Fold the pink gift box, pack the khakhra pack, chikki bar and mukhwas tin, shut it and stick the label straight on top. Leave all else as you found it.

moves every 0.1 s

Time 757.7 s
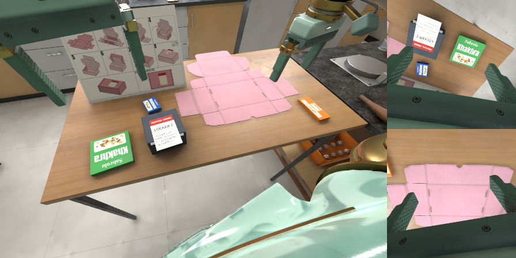C554 R566561342500600501413500451110e620534303 L467538296500600500413500450110e413490248 E471554

hold
R500496499 L500497499e502494497
R501490499e500493499 L501490498e505484493
R501482498e500487499 L501481498e508475490
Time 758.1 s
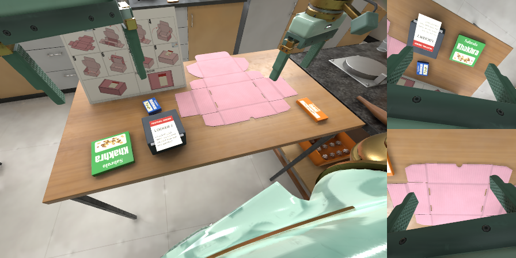C554 R566561343500600501413500451110e620535304 L466538297500600500413500450110e414489248 E471554

R501475498501500500500e498485501 L501475498501500500500e508473490
R500472499e497484503 L501472498e507475492
R499476500e498481501 L500476499e506477494
R499478500e499479500 L499479500e506479495
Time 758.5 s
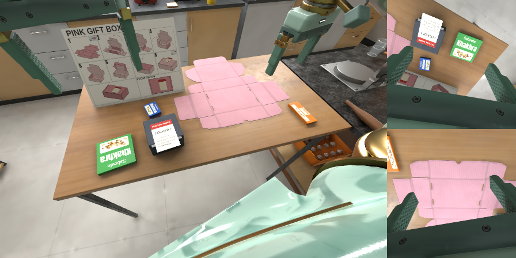C554 R563559347500600501413500451110e616538308 L464536301500600501413501450110e415487248 E471554

R500480500e499480499 L499481501e505481497
R500481500e500479498 L499482500e504482498
R500485500e501478497 L499484501e503483498
R499491500e501483497 L499491501499500500500e502489500
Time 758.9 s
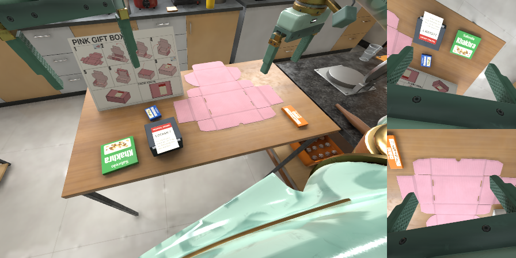C554 R561561351500600502413501451110e614537311 L462538305500600501413501450110e415488250 E471554

R499498501499500500500 L500498500
R500500501
hold
hold
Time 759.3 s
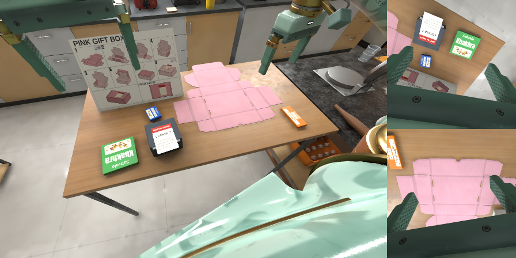C554 R561562351500600500413500451110e614536311 L462539305500600500413500450110e415488250 E471554

hold
hold
L499500501501502500500
L498501502501505500500
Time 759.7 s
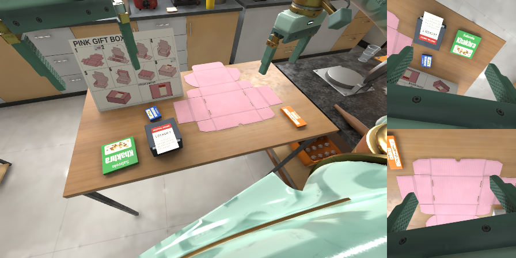C554 R561562351500600501413500451110e614536311 L461539305500600501412501452110e414488250 E471554

L497503502501509499500
L496504504501513499500e494507502
L494505505501516499500e494508503
L493506507502519499500e491511503
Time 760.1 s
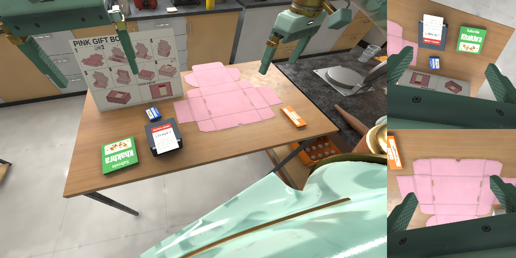C554 R561562351500600501413500451110e614536311 L460541307502600502405502469110e412491252 E471554

L492508508503522498500e489515504
L491510509503525498500e488516503
L489511510504528499500e488518504
L488512511505530500500e486521503
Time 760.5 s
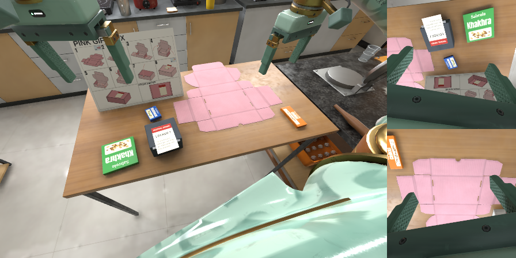C554 R561562351500600501413500451110e614536311 L455545311506600505400505507110e407499253 E471554

L486514511506532500500e485522502
L484515511506533500500e486524503
L483516511506534501500e485526501
L481518512507535502500e486527501
